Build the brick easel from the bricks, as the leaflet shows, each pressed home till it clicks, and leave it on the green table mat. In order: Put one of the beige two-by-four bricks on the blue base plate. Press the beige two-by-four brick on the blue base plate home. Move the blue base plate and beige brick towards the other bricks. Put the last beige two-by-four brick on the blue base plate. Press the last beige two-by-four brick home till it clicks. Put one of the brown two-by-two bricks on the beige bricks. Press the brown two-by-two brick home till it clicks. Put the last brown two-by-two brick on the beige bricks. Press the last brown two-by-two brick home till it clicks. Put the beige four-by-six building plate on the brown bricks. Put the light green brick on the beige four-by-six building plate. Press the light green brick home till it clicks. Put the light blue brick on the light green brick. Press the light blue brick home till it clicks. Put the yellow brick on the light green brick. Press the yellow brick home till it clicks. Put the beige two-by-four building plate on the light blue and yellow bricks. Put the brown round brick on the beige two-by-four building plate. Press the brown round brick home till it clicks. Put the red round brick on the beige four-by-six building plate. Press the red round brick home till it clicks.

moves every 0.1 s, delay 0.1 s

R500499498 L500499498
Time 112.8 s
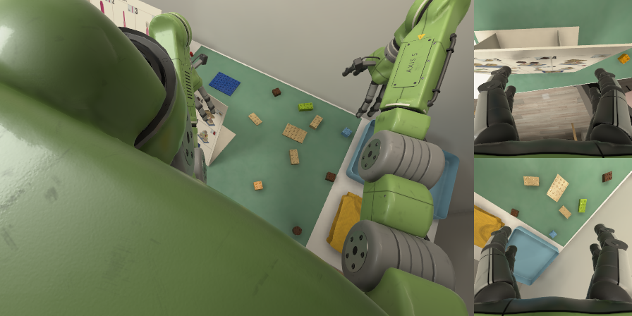C570 R595637350494600505489495599126t518426647i518574647m482574647r482426647e572592276 L465653353500600500575500434126t518574647i518426647m482426647r482574647e471618281 E541569

E490498
E465493
E431485
E401478
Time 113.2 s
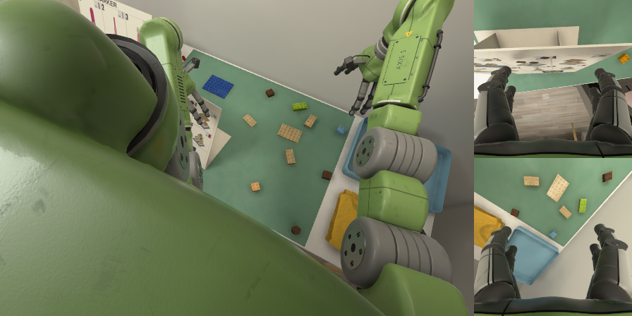C569 R586638356493600504482495598126t518426647i518574647m482574647r482426647e568592281 L456653350500600500580500439126t518574647i518426647m482426647r482574647e468618279 E537568

E383474
E382475
E400479
E434486
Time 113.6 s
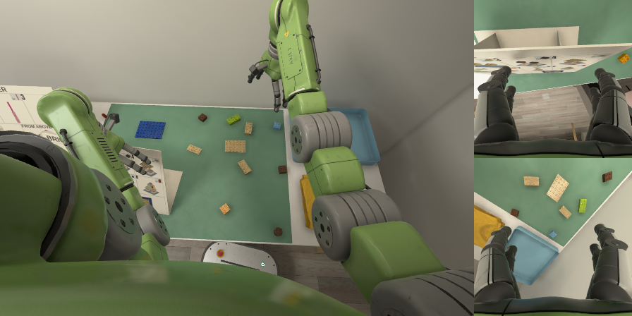C563 R528639378492600501444495582126t518426647i518574647m482574647r482426647e543594302 L412655320500600500597500477126t518574647i518426647m482426647r482574647e451620260 E513563

hold
hold
hold
hold
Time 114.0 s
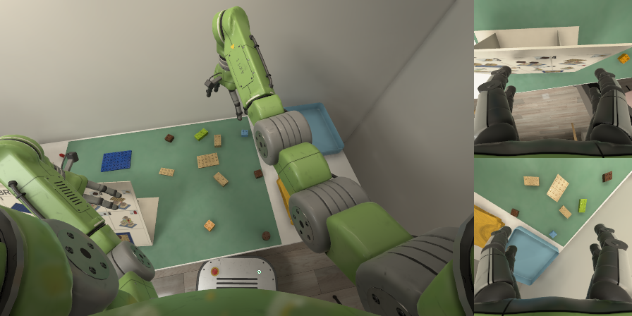C561 R493640380492600499426495567126t518426647i518574647m482574647r482426647e525595309 L394656297500600500600500499126t518574647i518426647m482426647r482574647e446621247 E500560

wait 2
R514498505505496497500t500502500i500499500m500499500r500501500 L485496494498506504500t500498500i500502500m500502500r500498500
R529498513511491492500t500507500i500493500m500493500r500507500 L468492489494513507500t500493500i500507500m500507500r500493500
R543497520515487488500t500512500i500488500m500488500r500512500 L455488484491518510500t500488500i500512500m500512500r500488500
R551495523518484485500t500511500i500489500m500489500r500511500 L449486480489522511500t500489500i500511500m500511500r500489500
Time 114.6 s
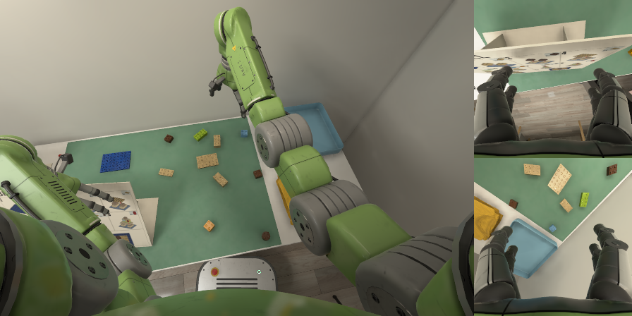C561 R497640382495600504423494564126t518428647i518573647m482573647r482427647e526597308 L389655296497600498600503493126t518572647i518428647m482428647r482572647e443620249 E500560

R556491523517483482500t500508499i500490499m500490499r500510499 L451485478487524510500t500492500i500511500m500511500r500489500
R558488521516484480500t500505500i500489500m500489500r500511500 L456485477485524509500t500494500i500511500m500511500r500489500
R560484518514485477500t500505500i500489500m500489500r500511500 L460485478484525509500t500495500i500511500m500511500r500489500
R561482515512485475500t500506500i500488500m500488500r500512500 L464485479483525508500t500495500i500511500m500511500r500489500
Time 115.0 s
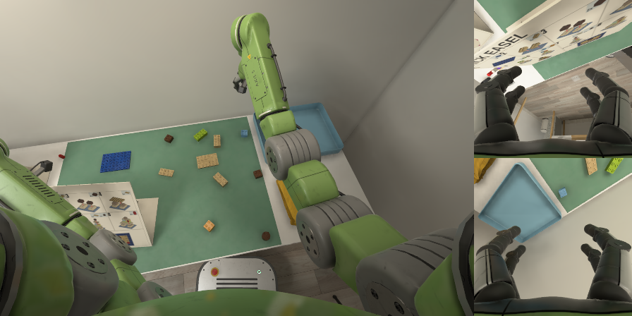C561 R522637393516593532409502541098t518442647i518556647m482556647r482444647e532604304 L366649286479596483590512457098t518558647i518444647m482444647r482556647e436616253 E500560

R561478512510486474500t500507500i500489500m500489500r500511500 L467484480482524507500t500493500i500511500m500511500r500489500
R561476508509488473500t500508500i500490500m500490500r500510500 L470483481482523506500t500492500i500510500m500510500r500490500
R560473504507489472500t500509500i500495500m500495500r500505500 L472482481481523505500t500491500i500505500m500505500r500495500
R559471501504491471500t500509500i500497500m500497500r500503500 L474482481479522504500t500491500i500503500m500503500r500497500
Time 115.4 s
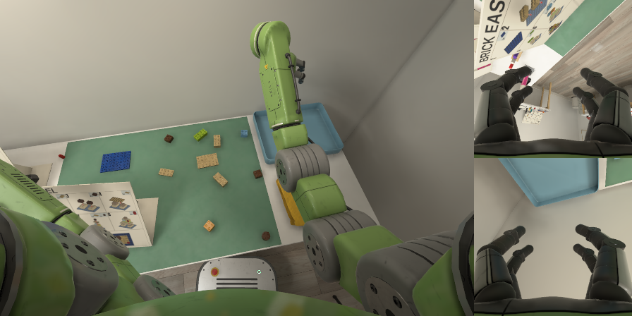C561 R548628399539577550408531524076t518450647i518542647m482542647r482458647e538611299 L350643278462588470568504427076t518549647i518458647m482458647r482542647e433615254 E500560

R558469498502493470500t500498500i500498500m500498500r500502500 L476481482479521503500t500502500i500502500m500502500r500498500e496501503
R556468495501494469500t500506500i500485498m500485498r500515498e512508488 L478480484478521502500t500494499i500515498m500515498r500485498e495505503
R554467491499495469500t500502500i500499500m500499500r500501500 L479479485477520501500t500498500i500501500m500501500r500499500
R552465488498496469500t500505500i500503500m500503500r500497500 L480478486477519501500t500495500
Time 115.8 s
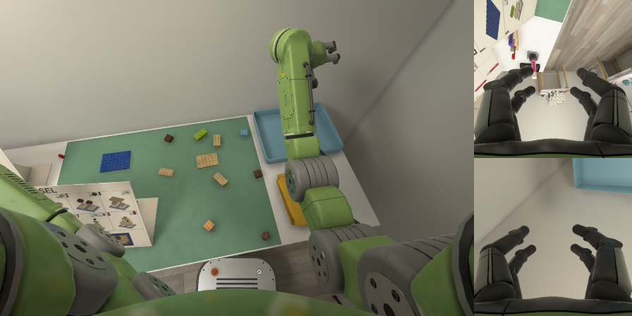C561 R569616400558557558423562515067t518455647i518539647m482539647r482461647e544614294 L340636271450577461545485412068t518545647i518461647m482461647r482539647e431615255 E500560

R550465486496498469500 L481479486476519500500
R548465484495499469500 L482477488476518500500
R545465482494501470500 L483476490476517500500
R543466480493502470500 L484476491475516500500
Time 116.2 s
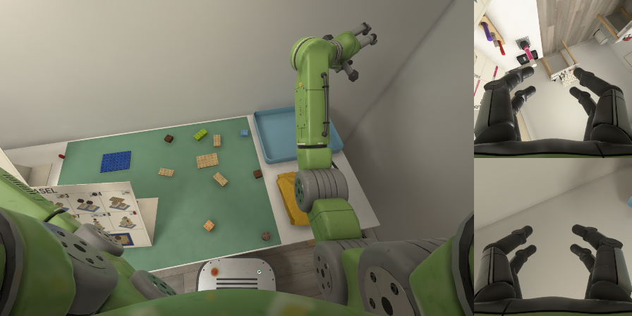C561 R594599394576527559462592506061t518461647i518538646m482538646r482462646e549618289 L330625265436560452517450415062t518539647i518462647m482462647r482538647e430615255 E500560

R540466479491503471500 L485476492474515499500
R538466478491504471500 L486475494474514499500
R535466477490505471500 L486474496474514500500
R533469477489506472500e506503494 L487475497474513500500e500505499
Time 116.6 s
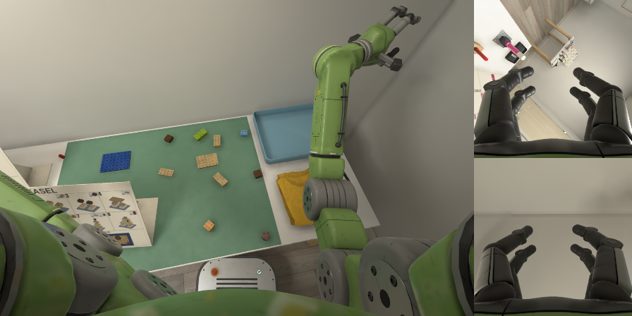C561 R611583386584500555504600494062t518461647i518539646m482539646r482461646e554621284 L322614262426542448499422438062t518539647i518461647m482462647r482538647e430614255 E500560

R532470476489506472500 L488474498473512500500
R530472477488507473500 L488474500473511500500
R529473478487507473500 L489473503472511500500
R528474479487507474500 L490473504472510500500
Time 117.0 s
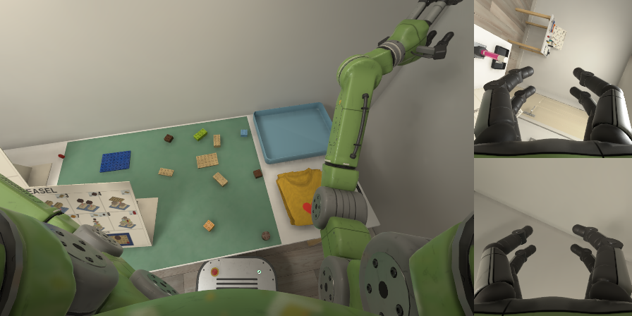C561 R622571377583478551538590478062t518461647i518539646m482539646r482461646e559623279 L317604262417525449490405469062t518539647i518461647m482461647r482539647e430615255 E500560

R528477479487507474500 L491473506472510501500
R529481480486507474500 L491473508472509501500
R534485481485507474500 L492474510472509502500
R539489482483506475500 L493474513472508503500
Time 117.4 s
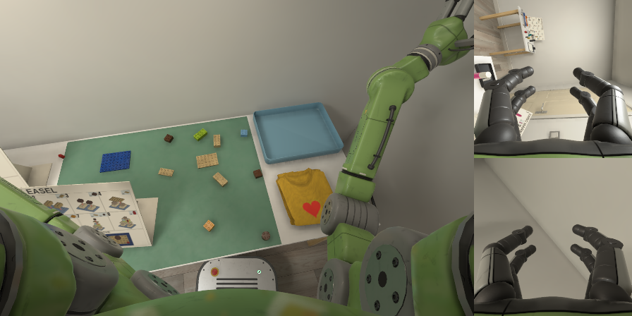C561 R634560369576457549564563456062t518461647i518539646m482539646r482461646e564624274 L312592265410505456488401512062t518539647i518461647m482461647r482539647e430615254 E500560

R544496483481505477500 L495475516472508504500
R548503484480504479500e513499494 L496475518472508504500e501505499
R551512487478503481500 L497476521472509505500
R553520490475502483500 L498477524472509506500
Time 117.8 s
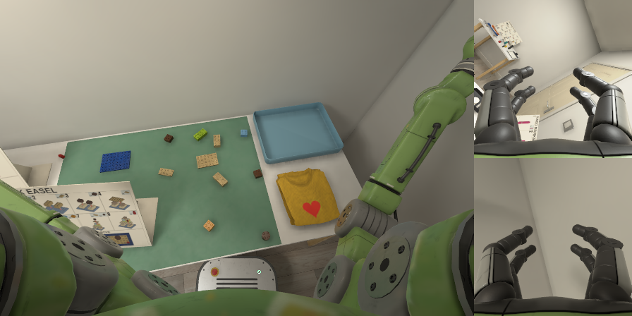C561 R653556362561446557575519437062t518461647i518539646m482539646r482461646e573624270 L308580273406484470497417556062t518539647i518461647m482461647r482539647e430615254 E500560

R555528492474501486500e531492495 L500479528473510507500
R557536493472500489500 L501480532474512508500
R557544492472498493500 L504484535475514509500
R554552491472497499500 L506488538475515510500
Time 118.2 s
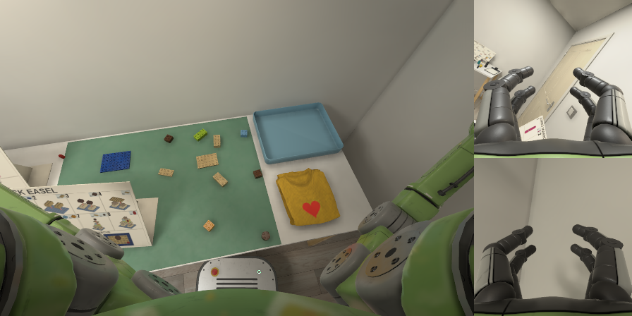C561 R676569359552459575574477436062t518461647i518539646m482539646r482461646e586622268 L308570286406467494513447583062t518539647i518461647m482461647r482539647e430616253 E500560

R539555492479498511500 L509492541476516509500
R522555494486501523500 L511496542477516509500
R511553496491504529500 L513503541477517509500
R507551495492505530500 L515508540476517509500
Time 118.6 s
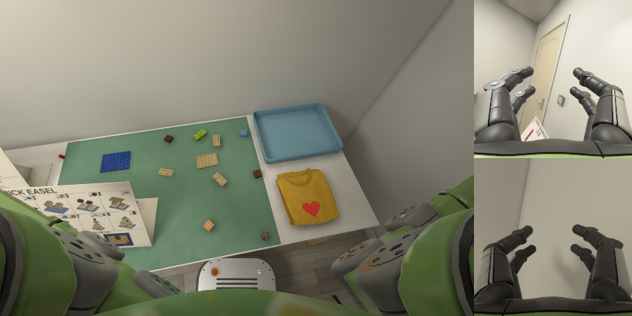C561 R692593356553491584579470447062t518461647i518539646m482539646r482461646e594615266 L312566305413458527537482591062t518539647i518461647m482461647r482539647e430616253 E500560

R503554493490505528500 L518514538476517508500
R500559489486505526500 L522517536477517507500
R495563484482504524500 L525521532477518507500
R490564480478502522500 L526526528477518505500
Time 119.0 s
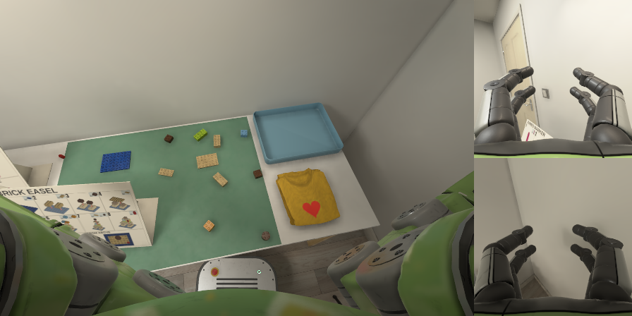C561 R695618353555525579583495444062t518461647i518539646m482539646r482461646e594608265 L321572323429464560558518580062t518539647i518461647m482461647r482539647e431618252 E500560

R484563475476501520500e502493501 L525536520478515498500e500497498
R480559470475500518500e502500502 L523544511480512489500e509498494
R476556465474500518500e501502501 L520550503482509481500e510501494
R473550462474500517500e501502502 L518552498483507477500e507501496
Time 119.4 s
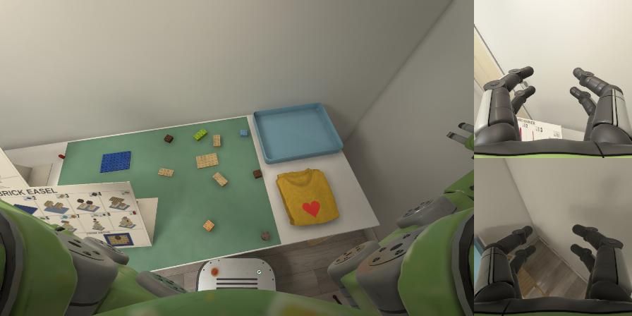C561 R688647343544564563582500443062t518461647i518539646m482539646r482461646e594605265 L332587333444488582573539556062t518539647i518461647m482461647r482539647e433618250 E500560

R470544458474500518500e501500502 L516554496483505475500e503501498
R468538456475500518500e502500502 L515553496484504475500e498500501
R468529456476500517500e502500502 L514550496485504476500e495499503
R469523458478500516500e502502502 L513545497486504479500e492496504
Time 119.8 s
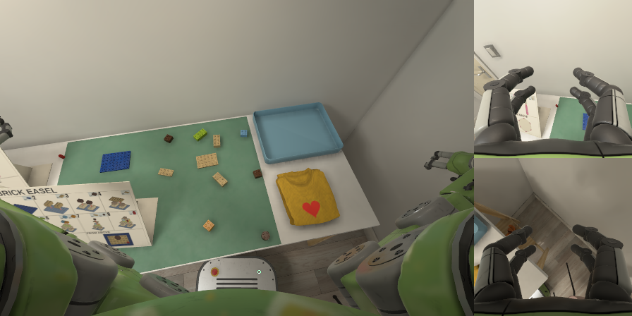C561 R677665327527589538582500442062t518461647i518539646m482539646r482461646e594606265 L339607333451521585587525543062t518539647i518461647m482461647r482539647e435618249 E500560

R473516463481499513500e502503502 L511537497487504482500
R478513469485499511500 L509530498490503485500
R483509477489500509500 L507523498493502489500
R488506485492500506500 L504516499495502493500
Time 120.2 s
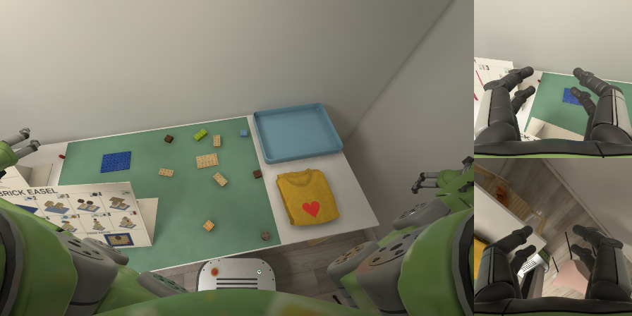C561 R665675309508599510582499442062t518461647i518539646m482539646r482461646e594608265 L345627331466549580593507535062t518539647i518461647m482461647r482539647e433617250 E500560

R494502493496499503500e501501502 L502507499497501496500
Re501503501
hold
hold
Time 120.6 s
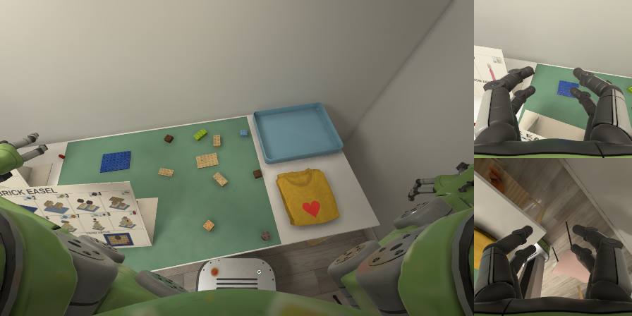C561 R661677303500600500582500443062t518461647i518539646m482539646r482461646e594607265 L347633331473557577594500534062t518539647i518461647m482461647r482539647e431616251 E500560

hold
hold
R499499499
L499500498
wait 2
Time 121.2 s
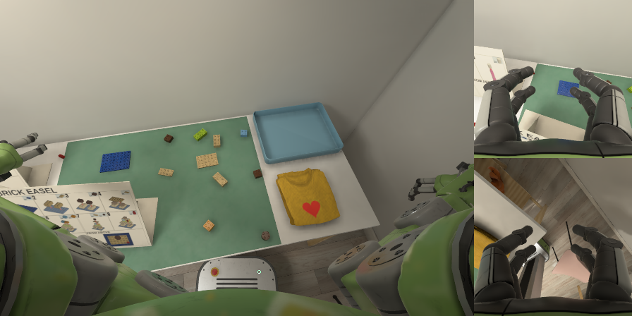C561 R661677304500600500582500443062t518461647i518539646m482539646r482461646e594607265 L347632331472557577594500533062t518539647i518461647m482461647r482539647e431615251 E500560

hold
B501502502
B504508509
B508518519
B511528530
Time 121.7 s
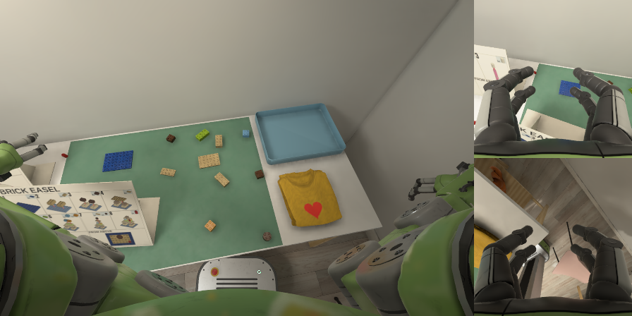C560 R660678304499600500582501443062t518461647i518539646m482539646r482461646e593607265 L346631331472557577594500534062t518539647i518461647m482461647r482539647e430615252 E500560

B514536539
B518544547
B520551554
R499499499 B522557561
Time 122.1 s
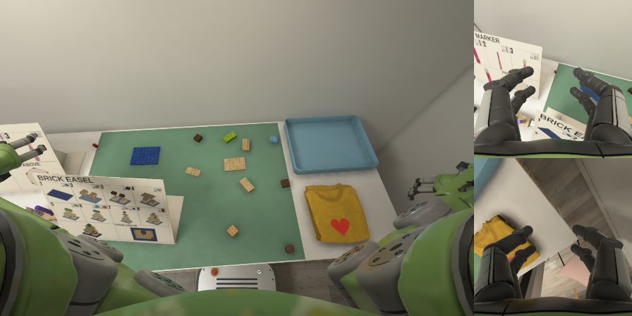C561 R660677304500600500582500443062t518461647i518539646m482539646r482461646e596607262 L346632331472557577594500534062t518539647i518461647m482461647r482539647e433615251 E500560

R499499498 B523560565
B524564568
B524566570
B524565570
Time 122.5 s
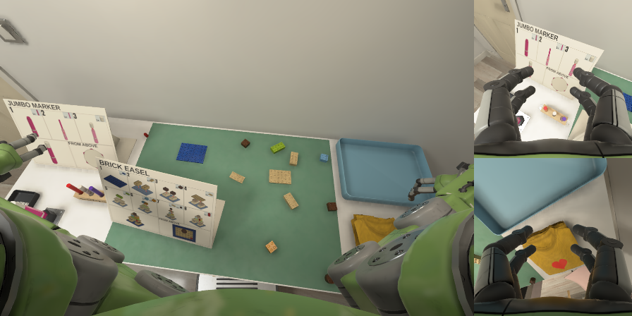C561 R660677303500600500582500443062t518461647i518539646m482539646r482461646e597607261 L346632331472557577594500534062t518539647i518461647m482461647r482539647e434615250 E500560

B523563568
B523560565
B521555559
B519549553
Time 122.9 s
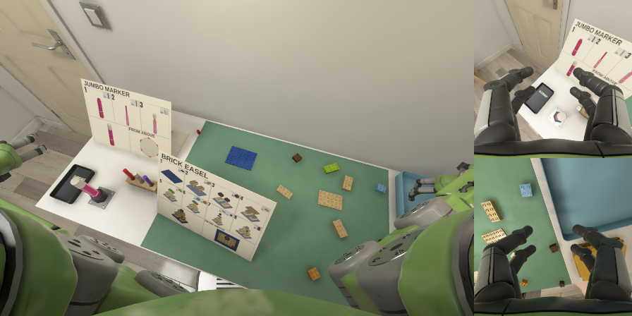C561 R661677303500600500582500443062t518461647i518539646m482539646r482461646e599607261 L347633330473557577594500533062t518539647i518461647m482461647r482539647e436615250 E500560

B517542546
B514534537
B510525527
B507516517
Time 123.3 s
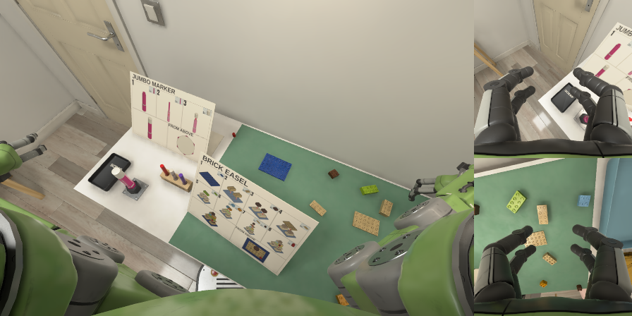C561 R661676303500600500582500443062t518461647i518539646m482539646r482461646e597607263 L347633330473557577594500533062t518539647i518461647m482461647r482539647e435615250 E500560

hold
hold
hold
hold
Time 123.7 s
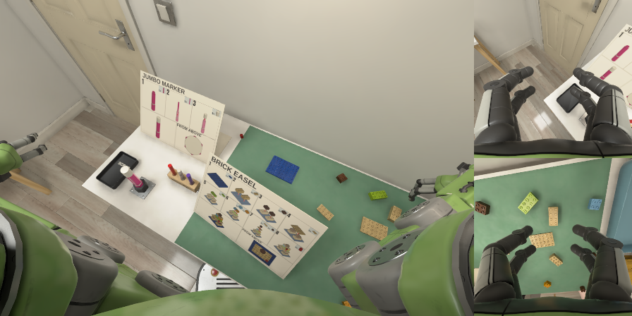C561 R661677303500600500582500443062t518461647i518539646m482539646r482461646e595607265 L347632331473557577594500533062t518539647i518461647m482461647r482539647e432615250 E500560

hold
hold
hold
hold
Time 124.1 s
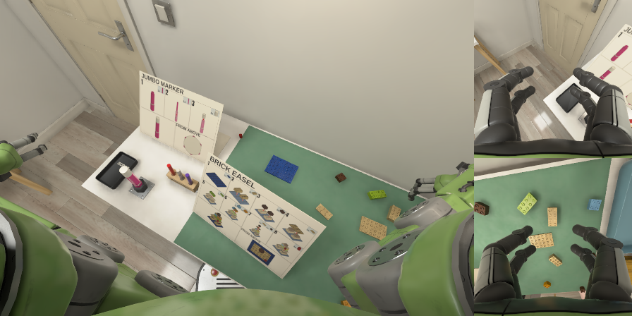C561 R661677304500600500582500443062t518461647i518539646m482539646r482461646e594607265 L347632331473557577594500533062t518539647i518461647m482461647r482539647e431615251 E500560

hold
hold
hold
R502510499
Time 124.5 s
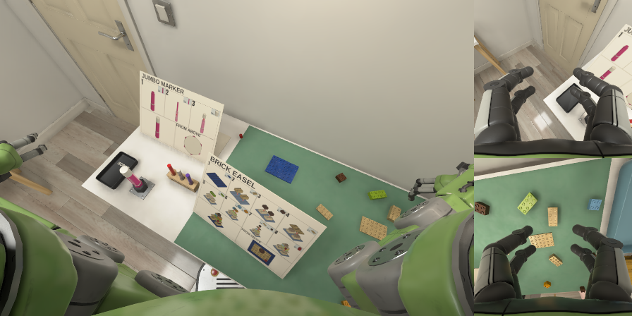C561 R660677304500600500582500443062t518461647i518539646m482539646r482461646e594607265 L347632331472557577594500533062t518539647i518461647m482461647r482539647e431615251 E500560

R504521500
R503535500
R502544499
R501547499
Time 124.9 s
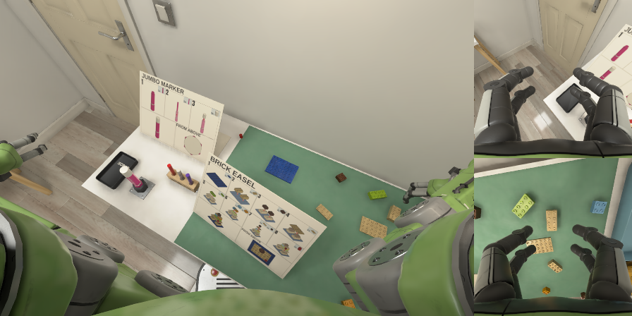C561 R662688304499600500582500443062t518461647i518539646m482539646r482461646e596610266 L347632331473557577594500533062t518539647i518461647m482461647r482539647e431615251 E500560

R501542499
R500533499
R499523499
R499512499
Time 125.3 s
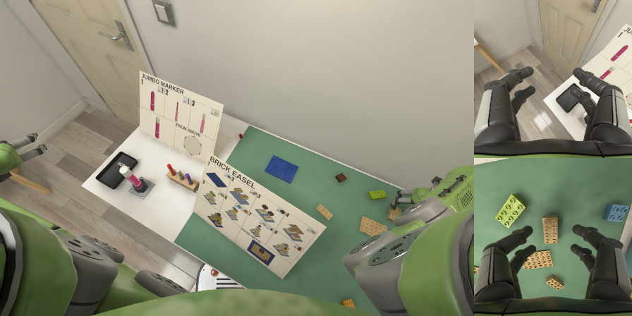C561 R662705304499600500582501443062t518461647i518539646m482539646r482461646e599615268 L347632331473557577594500533062t518539647i518461647m482461647r482539647e431615251 E500560

hold
hold
hold
R496506498500501500500t500503500i500497500m500497500r500503500
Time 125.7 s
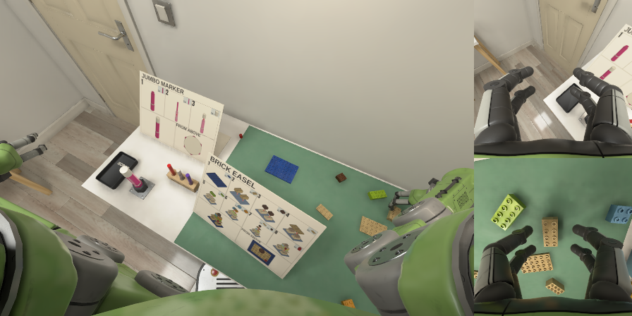C561 R662707304500600500582500443062t518461647i518539646m482539646r482461646e600616268 L347632331473557577594500533062t518539647i518461647m482461647r482539647e431615251 E500560

R492512497t500509500i500492500m500492500r500508500
R493516497t500512500i500488500m500488500r500512500
R498516499t500512500i500488500m500488500r500512500
R500514499t500504500
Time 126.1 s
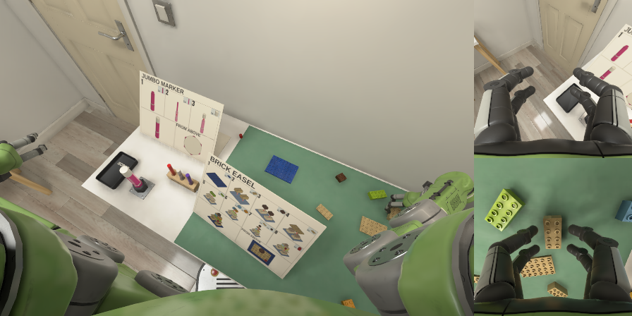C561 R660711303500600500581500442047t518469647i518532647m482532647r482468647e599618268 L347632331473557577594500533062t518539647i518461647m482461647r482539647e431615251 E500560

R499512499t500509497i500488497m500488497r500512497e501508501 Le500499500
R499507499t500503500i500498500m500498500r500502500
Rt500504499i500495499m500494499r500506499
R499500499t500515495i500479492m500478492r500522492
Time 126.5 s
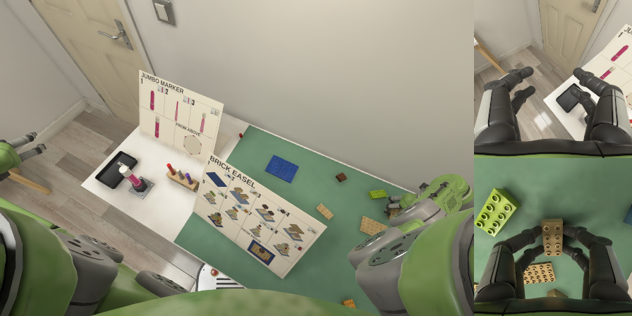C561 R660715303500600500581500442029t518477646i518522646m482523646r482477646e600619269 L347631331472557577594500533062t518539647i518461647m482461647r482539647e431614251 E500560

Rt500525488i500464482m500464482r500536482
Rt500525488m500464481r500536481
Rt500522490i500468484m500467484r500533484
Rt500521491i500469485m500469485r500531485
Rt500520492i500470486m500470486r500530486
R500496499r500529486
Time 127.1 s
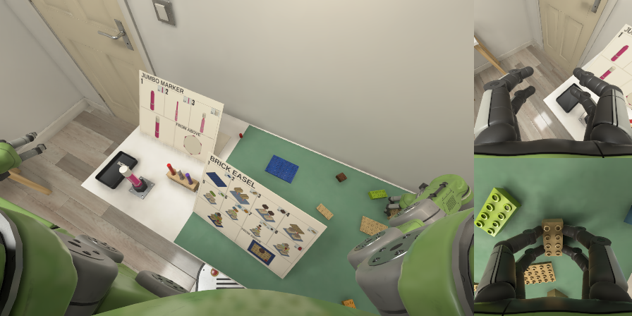C561 R660716303500600500581500442025t518479645i518521645m482521645r482480645e600619269 L347631331473557577594500533062t518539647i518461647m482461647r482539647e431614251 E500560

R500491499t500519492i500471487r500529487e496503498 Le500499500
R500485500m500471487
R499481499
R500480499
